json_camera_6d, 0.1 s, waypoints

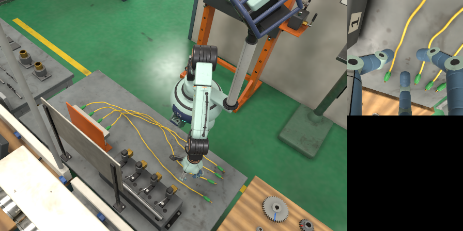R 69 274 1287, -11 62 78, 66 -54 52, 38, tips 0 -27 146, 24 14 147, -23 14 147. Base. Camera 2117, 10 -62 -78
{"arm": {"position": [0.069, 0.274, 1.287], "rotation": [-0.744, -0.568, 0.352, 0.660, -0.540, 0.523], "gripper": 0.038, "thumb": [0.000, -0.027, 0.146], "index": [0.024, 0.014, 0.147], "middle": [-0.023, 0.014, 0.147]}, "base": [0.000, 0.000, 0.000]}

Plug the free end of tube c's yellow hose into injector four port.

{"arm": {"position": [0.114, 0.309, 1.278], "rotation": [-0.828, -0.487, 0.277, 0.550, -0.613, 0.567], "gripper": 0.039, "thumb": [0.000, -0.027, 0.146], "index": [0.024, 0.014, 0.146], "middle": [-0.023, 0.014, 0.147]}, "base": [0.000, 0.000, 0.000]}
